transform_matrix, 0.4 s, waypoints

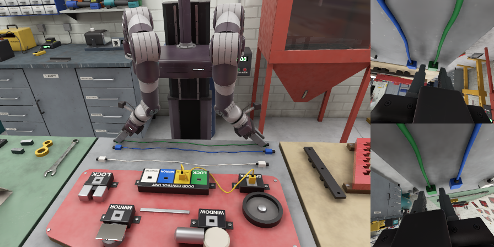R 248 -274 27, 0 -70 -71, 100 0 1, 30. L 247 331 27, -1 70 -71, -100 0 1, 30. Base. Camera 1075 132 618, -84 -12 -52, -11 99 -5
right matrix: 0.004 1.000 0.005 0.248 0.712 0.000 -0.702 -0.274 -0.702 0.006 -0.712 0.027; gripper: 0.030
left matrix: -0.003 -1.000 -0.006 0.247 -0.710 -0.002 0.704 0.331 -0.704 0.006 -0.710 0.027; gripper: 0.030
base: 0.000 0.000 0.000

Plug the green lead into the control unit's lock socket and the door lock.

right matrix: 0.002 1.000 0.007 0.248 0.714 0.004 -0.700 -0.274 -0.700 0.007 -0.714 0.019
left matrix: -0.002 -1.000 -0.004 0.247 -0.711 -0.001 0.704 0.331 -0.704 0.004 -0.711 0.018
